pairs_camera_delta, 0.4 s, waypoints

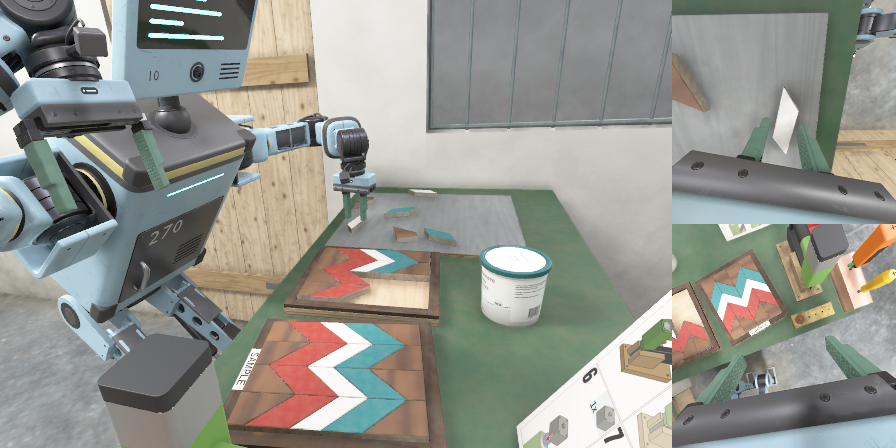R -253 -40 463, 33 93 14, -44 28 -85, 110. L 57 -26 1146, 7 93 37, -86 -14 50, 38. Base. Camera 444, -7 -93 -36

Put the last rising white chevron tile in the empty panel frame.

L: position x=+0 y=+12 z=+6 rotation rx=+0.0 ry=-0.5 rz=-0.2
